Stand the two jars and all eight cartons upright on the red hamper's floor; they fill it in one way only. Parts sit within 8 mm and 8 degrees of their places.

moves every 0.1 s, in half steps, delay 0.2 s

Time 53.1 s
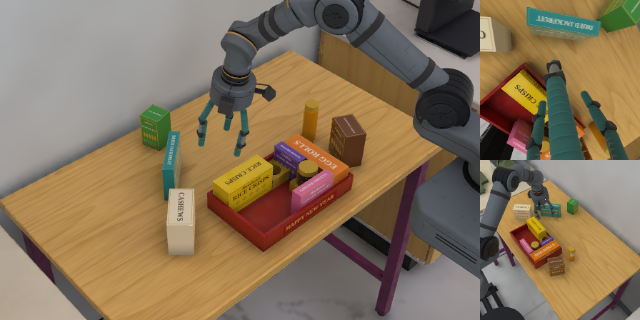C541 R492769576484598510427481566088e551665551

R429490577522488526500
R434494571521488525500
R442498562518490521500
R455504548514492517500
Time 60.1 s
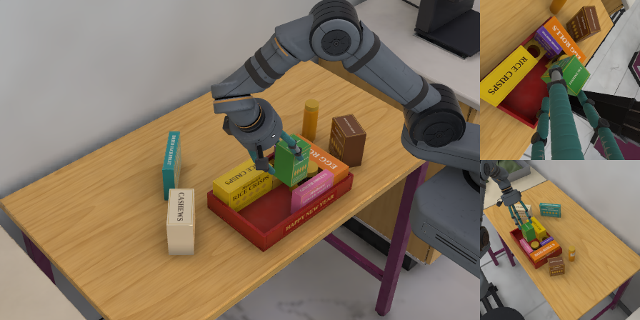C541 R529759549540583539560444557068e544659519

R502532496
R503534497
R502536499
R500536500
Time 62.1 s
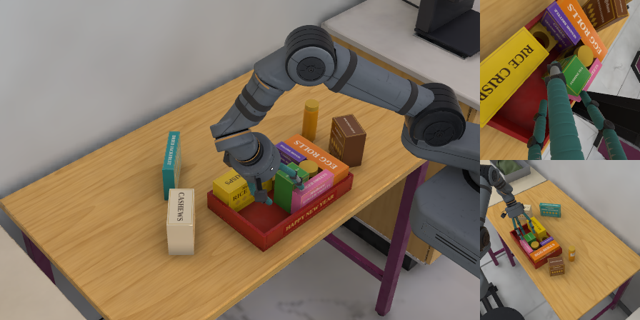C541 R530782549541583538560444557085e535673519

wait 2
R500486500
R500468503
R502446509498498501500
R510432521496496501474
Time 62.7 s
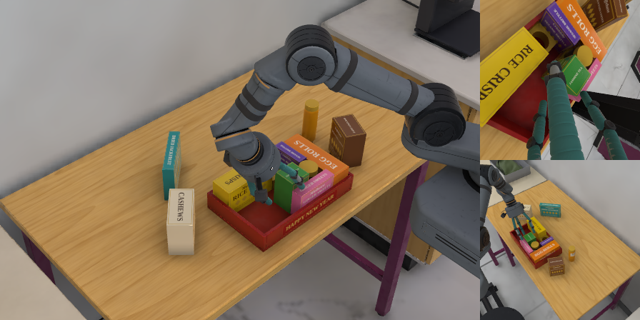C541 R529781549541583538560444557085e535672519

R517438546490492503500
R525456570484490506500
R529478588481486508500
R530494595481484508500
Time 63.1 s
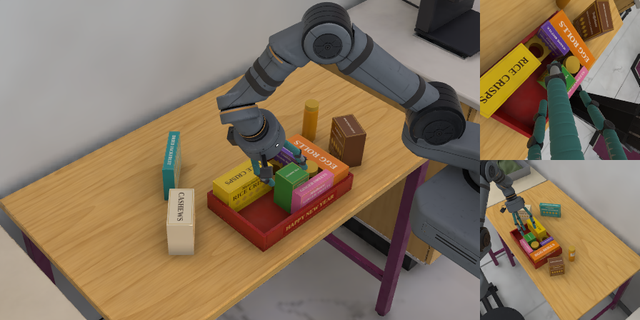C541 R531768554537585536559448562080e543661524

R531500594481484508500
R530500592479484510500
R531500594481482511500
R530500595482482513500
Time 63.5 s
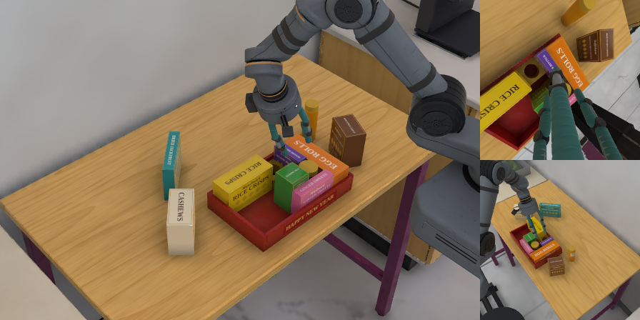C541 R538765573528592527554462575059e556654541

R531500594482482513500
R530500592483482514500
R530500592483482514500
R529500591485480513500
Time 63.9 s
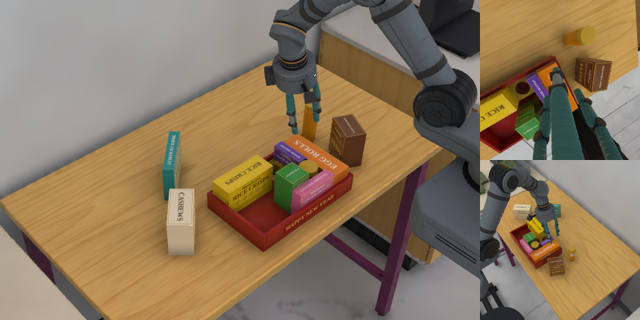C541 R544765594517597515545479587059e568652559

R527502582487482513500
R522506567489486512500
R517512551492490509500
R511514538495492507500
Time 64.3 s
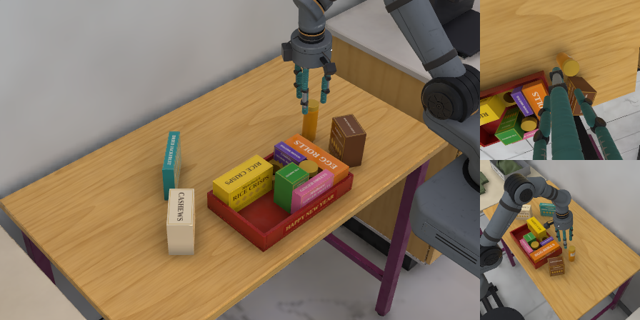C541 R551766613505600505534494594059e579656575

R505510519498496504500
R502504506
hold
hold
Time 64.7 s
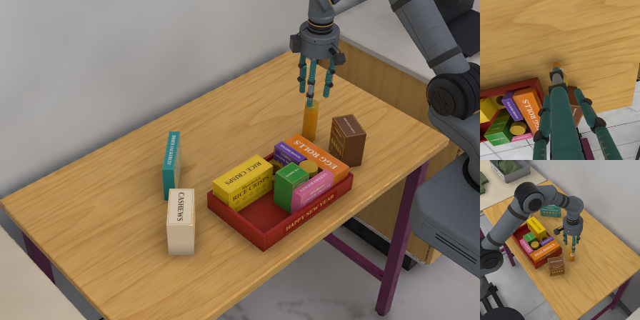C541 R554768622500600500529500596059e583660583

R499510498
R500522497
R500538497
R499546498498500501495
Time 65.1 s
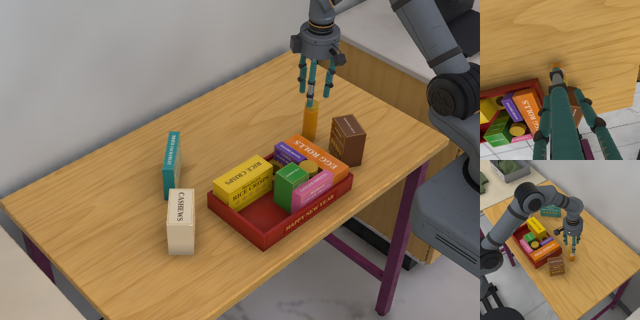C541 R554769622500600500529500596059e583660583

R498536501
R501520502500500500500
R500508500
R500502500
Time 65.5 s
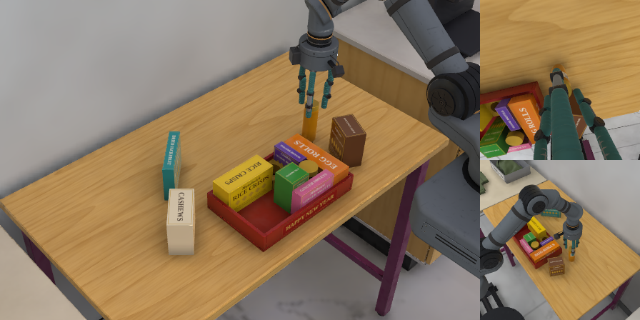C541 R553777621500600499529501596054e581665586

hold
R500500500500500500481
hold
hold
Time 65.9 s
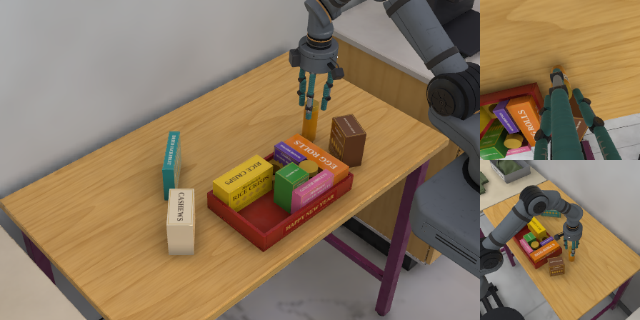C541 R554778621500600500529500596054e580665586

hold
hold
hold
hold
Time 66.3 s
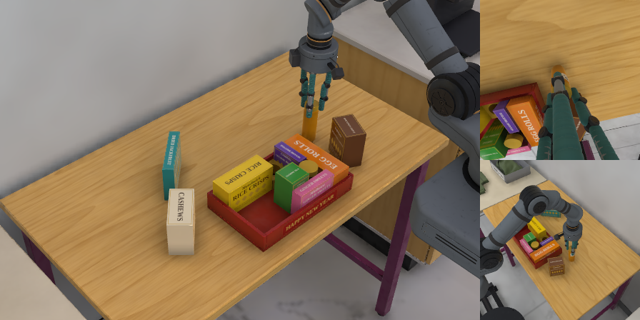C541 R554778621500600500529500596039e580665586

R500500500500500500495
hold
hold
hold
